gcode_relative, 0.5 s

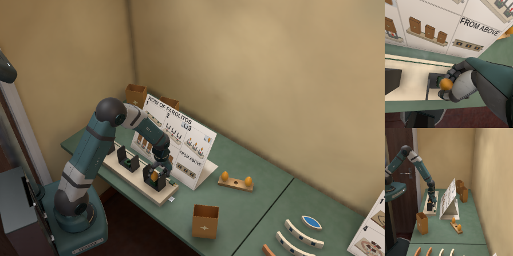R 428 152 91, -59 13 -80, 78 -17 -60, 33, tips 17 24 125, 24 72 125, 6 73 125. Base. Camera 42 -846 1451, 35 61 -70, 88 -48 2

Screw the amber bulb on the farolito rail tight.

G91 G1 X-0.8 Y2.7 Z-0.6 A0.0 B-0.1 C51.9 S38.5
M100 (thumb) -0.6 -4.5 0.2
M100 (index) 0.6 4.0 0.2
M100 (middle) 0.1 2.0 0.2
